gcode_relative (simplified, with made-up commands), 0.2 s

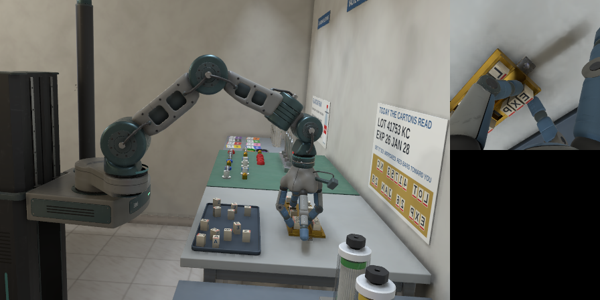R 634 -3 38, 0 3 -100, -100 -10 0, 17, tips 0 -17 158, 120 0 142, 0 18 158, -117 0 144. Base. Camera 570 -1082 437, -13 97 -19, 99 14 5

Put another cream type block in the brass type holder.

G91 G1 X0.0 Y0.0 Z0.9 A0.0 B0.0 C0.0 S17.1
M100 (thumb) 0.0 -3.5 0.7
M100 (middle) 0.0 4.8 1.7
